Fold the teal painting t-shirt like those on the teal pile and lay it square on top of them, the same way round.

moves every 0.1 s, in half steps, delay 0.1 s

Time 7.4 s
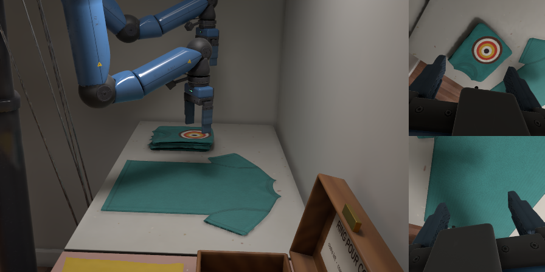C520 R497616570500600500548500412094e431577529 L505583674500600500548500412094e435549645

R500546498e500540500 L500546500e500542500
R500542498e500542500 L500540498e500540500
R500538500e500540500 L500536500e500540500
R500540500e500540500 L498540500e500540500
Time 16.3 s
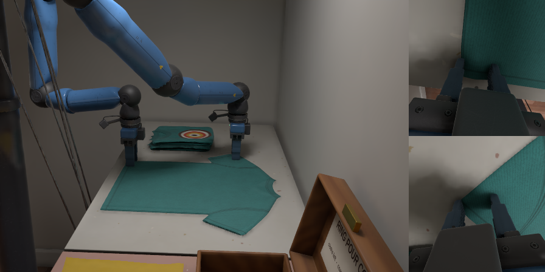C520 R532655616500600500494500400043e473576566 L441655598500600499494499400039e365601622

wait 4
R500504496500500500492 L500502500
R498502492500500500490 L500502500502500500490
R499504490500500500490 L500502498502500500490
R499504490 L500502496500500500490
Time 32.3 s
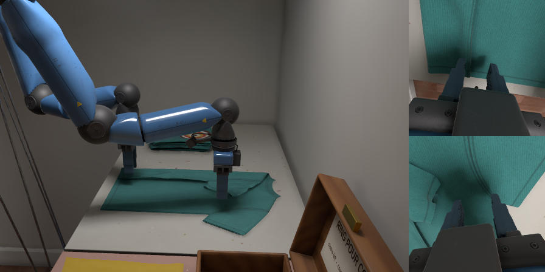C520 R510644520500600500494500400045e431594508 L448644560501600500494500400036e374597590

R424496491500500500492 L544492524500500496507
R420496493 L548490524
R420496495 L548490524500500498500
R418496495 L548492522500500496500
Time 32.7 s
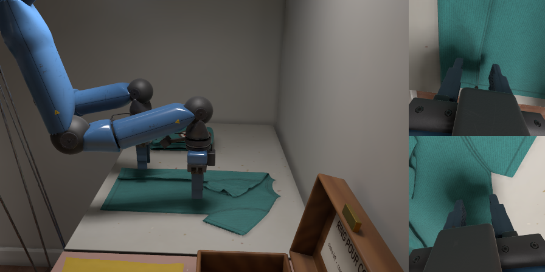C520 R492643518501600500494500400037e414599505 L459642565503600500494500400043e381595590

R416496497 L550492520500500496500
R414496499 L550490520500500496500
R414494499 L550490518
R416494501 L550490516500500496500
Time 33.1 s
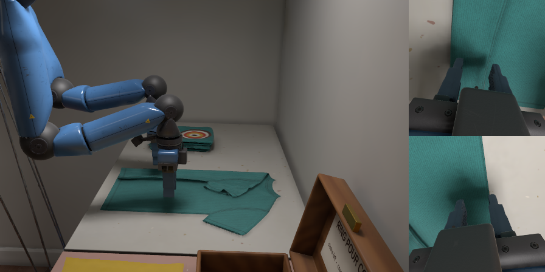C520 R473642518501600500494500400037e396601503 L470640569505600500494500400043e390591590

R418496503 L548490514
R422498505500500502500 L544492512500500498500
R424496505 L544492510500500496500
R430496507 L542492508
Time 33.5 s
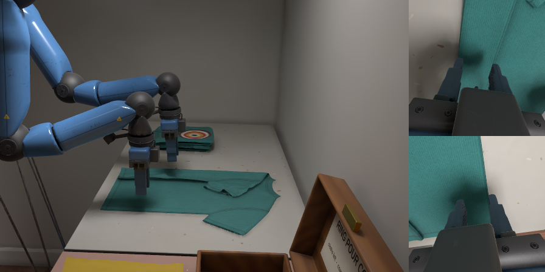C520 R456641519500600500494500400037e380600498 L480638572508600499494500400043e398587590

R434496507 L538492506
R440496508 L534492504500500498500
R448498508 L532494502500500496500
R456498510 L526496498
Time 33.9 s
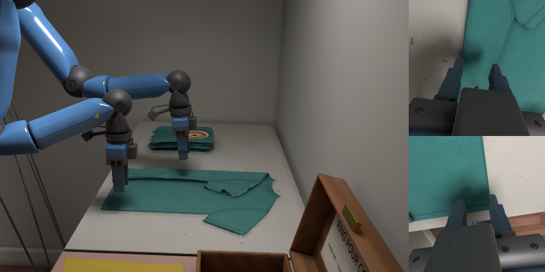C520 R442641521500600500494500400037e369597492 L488637573509600499494500400043e405582589

R464498510 L520496496
R480498506 L512496498
hold
hold
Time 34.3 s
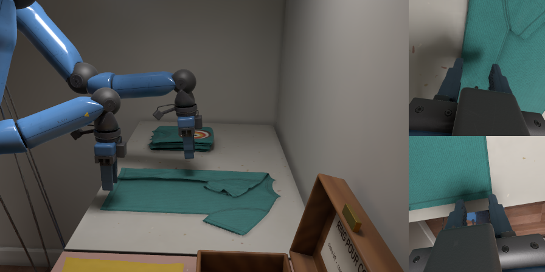C520 R437640522500600500494500400037e366596489 L491636572510600499494500400043e407580589

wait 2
L498500502
R500500502 B500500499
R500500502500498500500 L498500502500498500500 B500501497
L500500502 B500501497
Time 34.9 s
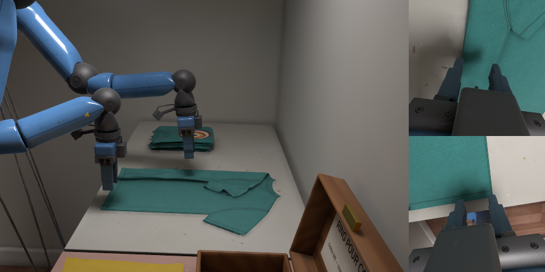C520 R437640522500600500494500400037e366596489 L491636572510600499494500400043e407580589

R502500502 L498500504 B500501497
R502500502500498500500 L498498506500498500500 B501502496
R502500502 L498500506 B501502495
R502500504500498500500 L500500508500498500500 B500502494
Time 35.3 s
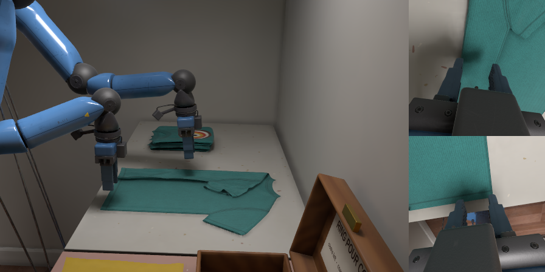C520 R437640522500600500494500400037e366596490 L491636572510600499494500400043e407580589

R502500504500498500500 L498500508500498500500 B500502494
R502498502500498500500 L496498506500496500500 B501503493
R502498502500496500500 L496498508 B501503492
R502500504500496500500 L498500510500496500500 B501503492
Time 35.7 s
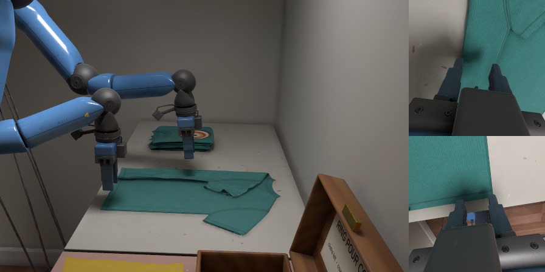C520 R437640522500600500494500400037e365596491 L491636572510600499494500400043e407581590

R504500504500496500500 L499500512 B501503492
R504500504500496500500 L499500512500496500500 B501503491
R504500506500496500500 L497500512500496500500 B500503489
R504498506500496500500 L495500512500496500500 B501504489
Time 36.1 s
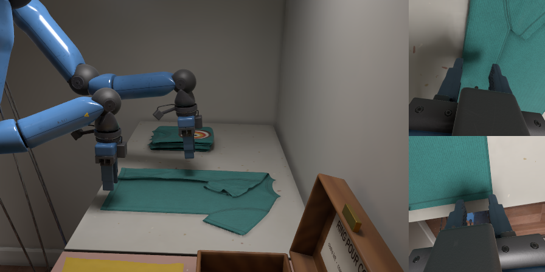C520 R437640522500600500494500400037e365597492 L491637573510600499494500400043e408582591

R504498504500496500500 L495498512500496500500 B501504489
R504500506500496500500 L497498514500496500500 B501504488
R505500508500494500500 L497500516500494500500 B501505487
R505500506500494500500 L495500515500494500500 B501505487
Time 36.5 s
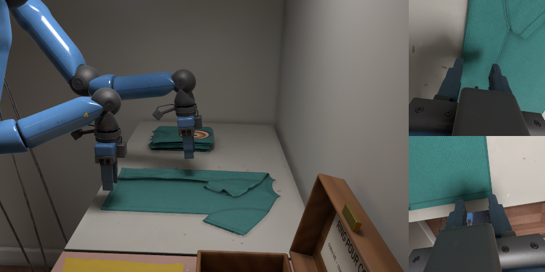C520 R437640522500600500494500400037e364597494 L491636572510600499494500400043e408583592

R505500506500496500500 L496500515500494500500 B501505486
R507500505500494500500 L496500517500494500500 B501505486
R507498507500494500500 L494500519500494500500 B502505485
R507498507500494500500 L495500519500494500500 B502505485
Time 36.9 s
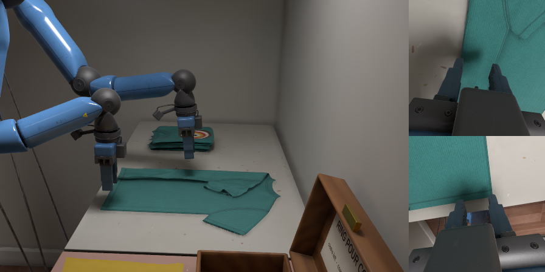C520 R437640522500600500494500400037e364598496 L491637572510600499494500400043e408584594

R507500507500494500500 L497500519500494500500 B501506484
R505500507500494500500 L495500519500494500500 B501506483
R506498509500492500500 L493498520500494500500 B502506483
R506498509500492500500 L494498520502494500500 B502506482
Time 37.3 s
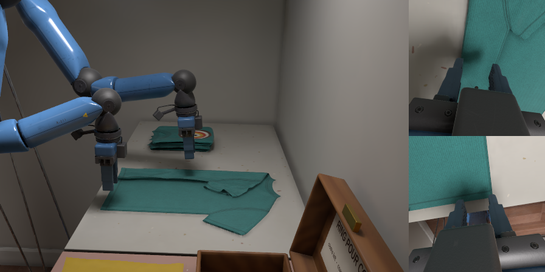C520 R437640522500600500494500400037e363598498 L491637572510600499494499400043e409586596

R508500507500494500500 L494500522502492500500 B501507482
R508502506500494500500 L495500522500492500500 B501507482
R508500508500492500500 L495500522500492500500 B502507481
R507498511500492500500 L493500522500492500500 B502507480
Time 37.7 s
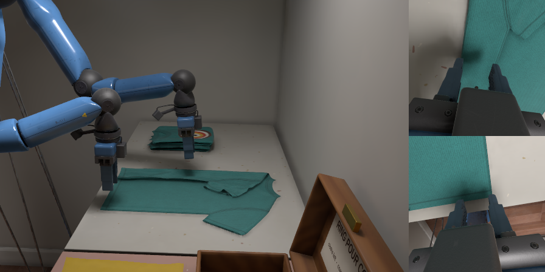C520 R437641522500600500494500400037e362599501 L491636572510600500494500400043e410587597

R509498510500492500500 L494500522500492500500 B502507480
R509500508500492500500 L495500524500492500500 B502507480
R509500508500492500500 L495500525500492500500 B502507479
R507500510500492500500 L493500525500492500500 B502507479
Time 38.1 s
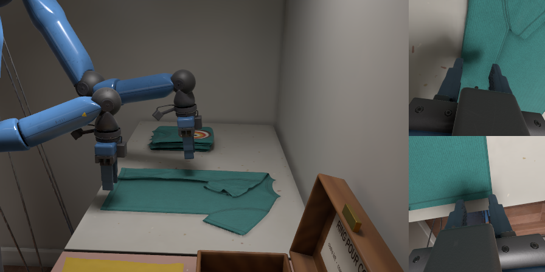C520 R437640522500600500494500400037e362599504 L491637572510599499494500400043e411589599

R508500510500492500500 L493498523500492500500 B502508479
R510500509500492500500 L494498525500492500500 B502508478
R510498509500490500500 L493500526500492500500 B502508478
R509498512502490499500 L491500527500490500500 B502508478
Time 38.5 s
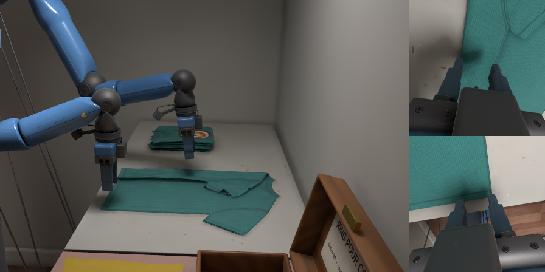C520 R437640522500600500494500400037e361600507 L491636572510599499494500400043e412590602

R509500511502492499500 L494500526500490500500 B502508477
R508500509500492500500 L494500527500492500500 B502508477
R509500509500490500500 L492500526500492500500 B502508477
R510500511500490500500 L493500528500490500500 B502508477
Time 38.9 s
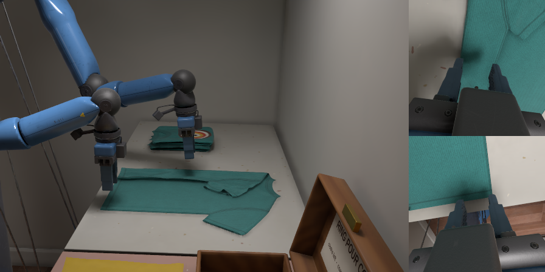C520 R437640522500600500494500400037e361600510 L491637572510599499494500400043e413591603

R510500511499490498500 L492500529500490500500 B502508476
R510498511499490498500 L493500529500490500500 B502509476
R510498510500492500500 L492500527501490502500 B502509476
R510500510500492500500 L494500529501490502500 B503509476
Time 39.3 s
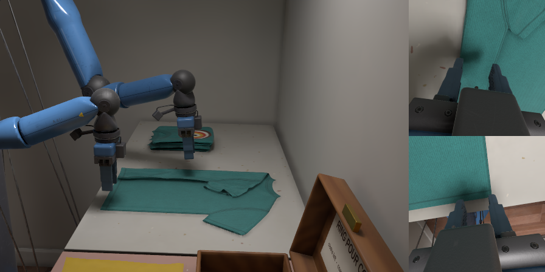C520 R437640522500600500494500400037e360601513 L491637572510599499494500400043e414593606

R510500513500490500500 L493500530500490500500 B503509475
R510500512500490500500 L492500529500490500500 B502509475
R509500511500490500500 L493500529500490500500 B502508475
R510498510500490500500 L492498527502490499500 B502508476
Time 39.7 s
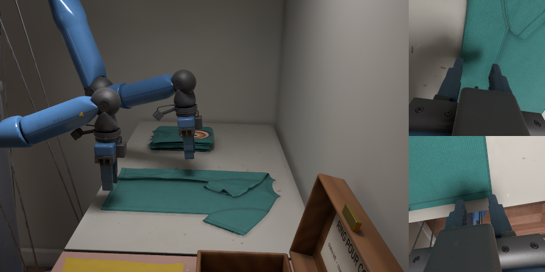C520 R437641522500600500493500400037e359601517 L491637572510600499494500400043e416595608

R510498510500490500500 L493498527502492499500 B502509476
R510500510500490500500 L493500530500492500500 B502509475
R511500511500490500500 L493502530500490500500 B503509475
R510500512500490500500 L493500529500490500500 B503509475
